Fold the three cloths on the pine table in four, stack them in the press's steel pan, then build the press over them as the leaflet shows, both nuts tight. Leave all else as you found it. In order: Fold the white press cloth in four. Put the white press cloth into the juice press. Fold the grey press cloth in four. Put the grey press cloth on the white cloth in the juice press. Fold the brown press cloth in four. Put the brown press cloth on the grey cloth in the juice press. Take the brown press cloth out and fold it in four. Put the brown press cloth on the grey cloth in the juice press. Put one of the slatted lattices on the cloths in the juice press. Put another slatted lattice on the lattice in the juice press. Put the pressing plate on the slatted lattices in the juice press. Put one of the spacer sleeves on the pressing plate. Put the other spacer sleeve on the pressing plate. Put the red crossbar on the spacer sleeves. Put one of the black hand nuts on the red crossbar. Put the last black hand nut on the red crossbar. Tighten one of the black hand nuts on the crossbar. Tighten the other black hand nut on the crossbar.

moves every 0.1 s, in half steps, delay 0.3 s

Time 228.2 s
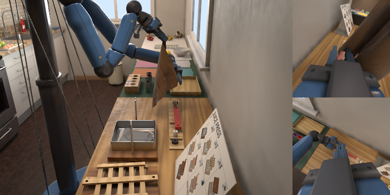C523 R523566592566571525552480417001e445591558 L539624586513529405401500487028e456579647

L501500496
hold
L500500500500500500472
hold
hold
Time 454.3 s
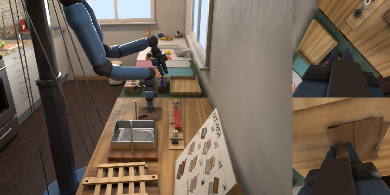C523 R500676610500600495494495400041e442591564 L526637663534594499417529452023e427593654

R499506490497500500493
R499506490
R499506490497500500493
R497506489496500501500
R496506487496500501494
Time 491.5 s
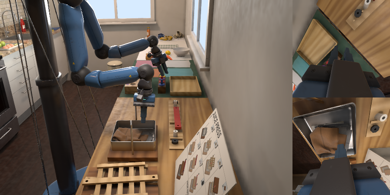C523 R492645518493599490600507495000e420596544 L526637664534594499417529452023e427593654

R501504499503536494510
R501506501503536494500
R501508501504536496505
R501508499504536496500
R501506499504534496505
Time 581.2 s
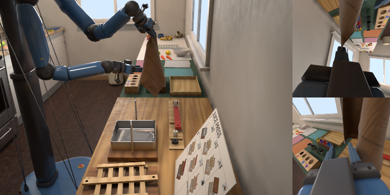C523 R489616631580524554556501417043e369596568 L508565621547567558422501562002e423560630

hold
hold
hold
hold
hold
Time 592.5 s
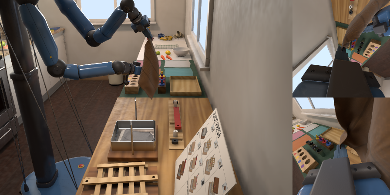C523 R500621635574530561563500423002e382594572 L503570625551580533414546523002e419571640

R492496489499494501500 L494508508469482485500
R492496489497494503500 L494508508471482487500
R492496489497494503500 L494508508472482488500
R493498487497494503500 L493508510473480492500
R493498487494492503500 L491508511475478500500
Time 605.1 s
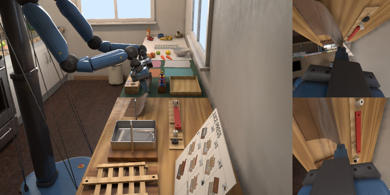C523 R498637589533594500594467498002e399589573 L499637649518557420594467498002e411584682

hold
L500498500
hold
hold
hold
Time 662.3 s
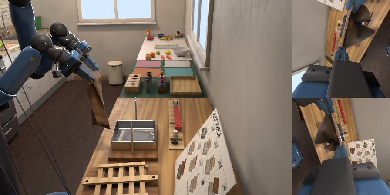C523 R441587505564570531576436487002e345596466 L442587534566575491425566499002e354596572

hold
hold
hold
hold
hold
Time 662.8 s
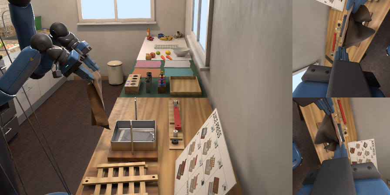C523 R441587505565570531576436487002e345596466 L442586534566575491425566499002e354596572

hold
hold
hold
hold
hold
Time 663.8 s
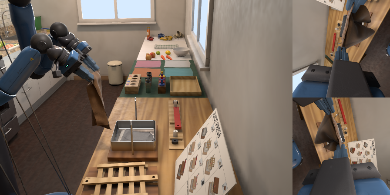C523 R441587505564571529576437487002e345596466 L441587533565576491424565499002e354596573

R490532496484504512500 L491534503498500513500
R493538496486504514500 L493540501500502514500
R497540497488504514500 L496542501500502514500
R499544499490502515500 L500544503500500514500
R501544499491502514500 L501546501498500516500
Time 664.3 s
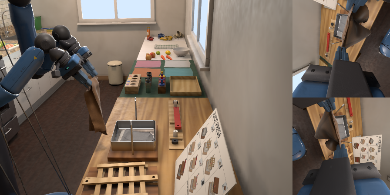C523 R438594504557580518582443492002e347596466 L439594533557581489418557499002e353596574

R503536497493502513500 L504536501498500513500
R506524497496500513500 L508522503500500511500
R516512499497500511500 L517512500501500510500
R527504499500500508500 L528506501500500508500
R538502496501500507500 L537502501500500508500
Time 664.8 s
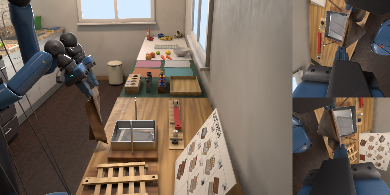C523 R438606504547588510589454495002e350596468 L439606533546588487411546499002e353596574

R545502495498500507500 L545502501501500507500
R550502497498500507500 L550502499501500507500
R552500497500500506500 L552500500501500507500
R550500497500500506500 L550500499500500506500
R545500498500500506500 L545500501501500504500
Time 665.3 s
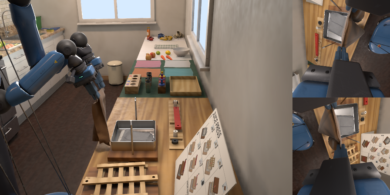C523 R446608504539592509592461496002e361595472 L447608533538591487408538500002e363595569

R542500498500500506500 L542500501501500504500
R541500496 L542500501501500504500
R542500498500500503500 L542500501501500504500
R542500498499500504500 L542500501
R538500496500500503500 L538500499500500503500
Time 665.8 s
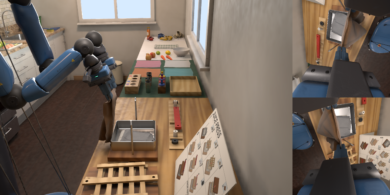C523 R460608503533594509594467496002e374592476 L460608533533594487406533500002e376592565

R533500496500500503500 L533500499500500503500
R524500499500500503500 L525500500
R518498499 L518500502501498501500
hold
L501498501500500500500
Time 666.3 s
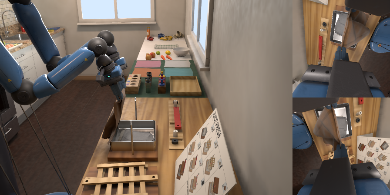C523 R471608503530595509595470496002e384588477 L471608533529595487405530501002e386588563

R499500499
hold
hold
hold
hold
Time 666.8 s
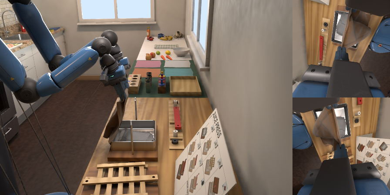C523 R473608503530595509595470496002e386587478 L474608533529595487404529501002e388587563

hold
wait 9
R492498500 L490498501
R483498500499500499500 L480494502503500497500
R475498500 L473490504
R467496501499500496500 L469486502503498494500
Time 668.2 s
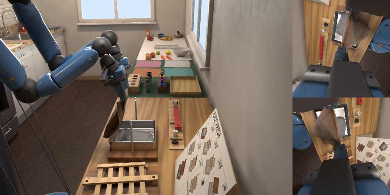C523 R473608503530595509595470496002e386588478 L474608533529595487404529501002e388587563

R462496501 L463486502503498494500
R459496501497502497500 L460486505503498494500
R460498502497502497500 L460486505504498496500
R462498501499500496500 L462484504504498496500
R462498501499500496500 L462484504503500494500
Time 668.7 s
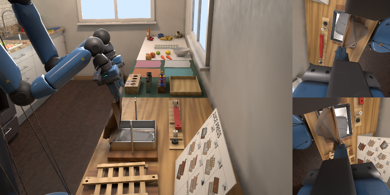C523 R465607503532594508595468496002e378591477 L466605533533594489406533501002e380590564

R460498499497502497500 L462486504504500493500
R463498499497500497500 L466486505
R469498499497500497500 L469486505504498496500
R476500498 L476490504
R482502498497502500500 L484494504503498497500
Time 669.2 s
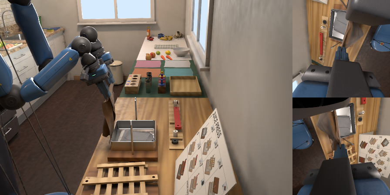C523 R455607504536593507593464496002e369594475 L455602534538592492408538501002e372593565

L491494503
R497502497
hold
hold
hold
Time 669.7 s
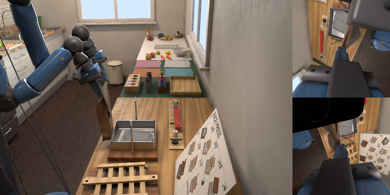C523 R450606505538592506593462496002e366594474 L450600534540591494409540501002e369594566

hold
hold
hold
hold
hold
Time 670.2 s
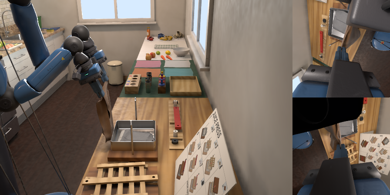C523 R450606505538592506593463496002e366594474 L450600534540591494408540501002e369594566

hold
hold
hold
hold
hold
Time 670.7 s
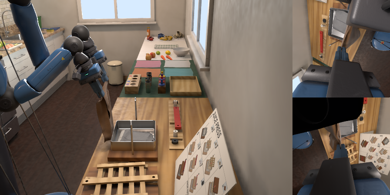C523 R450606505538592506593463496002e366594474 L450600534540591494408540501002e369594566

hold
hold
hold
hold
hold
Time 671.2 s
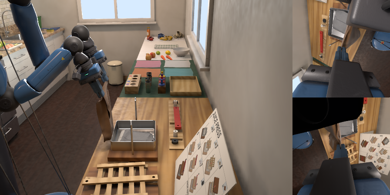C523 R450606505538592506593463496002e366594474 L450600534540591494408540501002e369594566

hold
R497504500503500500500 L499496504503498497500
R494504503507498502500 L497494506507498496500
R493506504510498502500 L494494506511496495500
R491508506514498503500 L491492506514496495500
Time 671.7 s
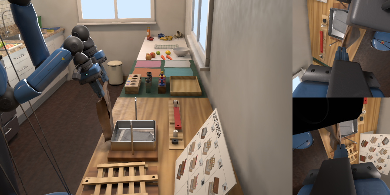C523 R450606505538592506593463496002e366594474 L450600534540591494408540501002e369594566

R490506510517496503500 L490490507517496495500
R488506511518496502500 L490488507519496493500
R488508511520496503500 L490488507519496493500
R490506513520496503500 L489490505519496493500
R490506513520496503500 L490490504517496492500
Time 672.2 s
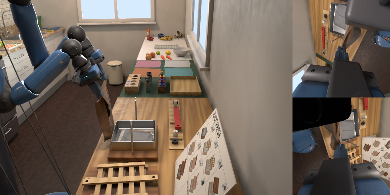C523 R448607507536591520593465494002e362595472 L449598535544589507410544504002e368594564

R488506511518498502500 L490490504516496493500
R491504511518498502500 L491490506516496493500
R493502510516496502500 L493492504514496495500
R493504507513498502500 L494494503511498497500
R494502506508498500500 L496494501509498497500
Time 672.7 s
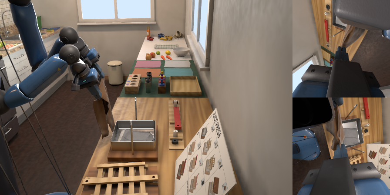C523 R445609510533588536594468491002e358596470 L446595536549585521413549508002e367594563

hold
R499500501501500501500
L500500503
R500500500
hold
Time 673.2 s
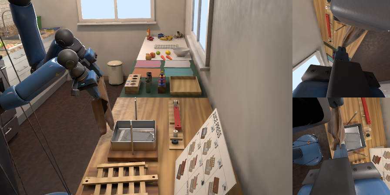C523 R444610512531584545595470490002e356596469 L445594537551581530414550511002e366594562

hold
hold
hold
hold
hold
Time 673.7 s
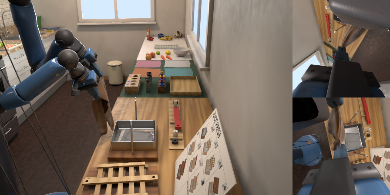C523 R444610512531584545595470490002e356596469 L445594537551581530414550511002e366594562

hold
hold
hold
hold
hold
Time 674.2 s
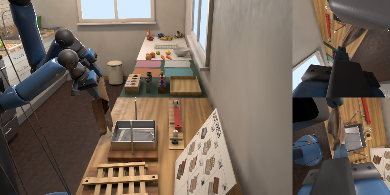C523 R444610512531584545595470490002e356596469 L445594537551581530414550511002e366594562

hold
hold
hold
hold
hold
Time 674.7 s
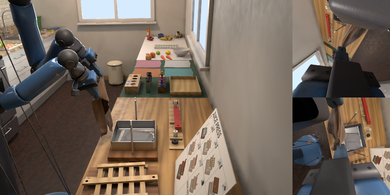C523 R444610512531584545595470490002e356596469 L445594537551581530414550511002e366594562

R500500500500500500512
hold
hold
hold
R500500500500500500510
hold
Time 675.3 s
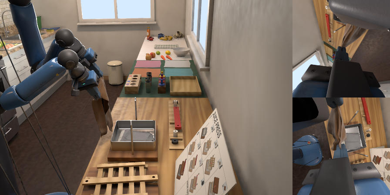C523 R444610512531583545595470490009e356596469 L445594537551581530414550511002e366594562

hold
hold
hold
hold
hold
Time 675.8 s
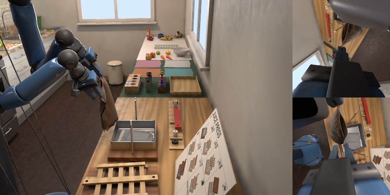C523 R444610512531584545595470490024e356596469 L445594537551581530414550511002e366594562

hold
R499498499
hold
hold
R500500500
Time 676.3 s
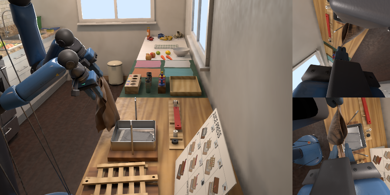C523 R444610512531584545595470490024e356596469 L445594537551581530414550511002e366594562

hold
hold
hold
hold
hold
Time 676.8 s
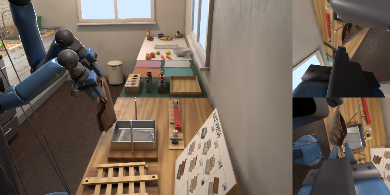C523 R444610512531584545595470490024e356596469 L445594537551581530414550511002e366594562

hold
hold
hold
hold
hold
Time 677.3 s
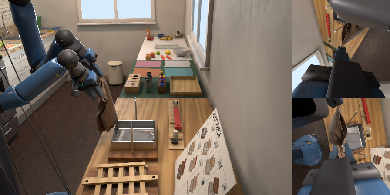C523 R444610512531584545595470490024e356596469 L445594537551581530414550511002e366594562

hold
hold
hold
hold
hold
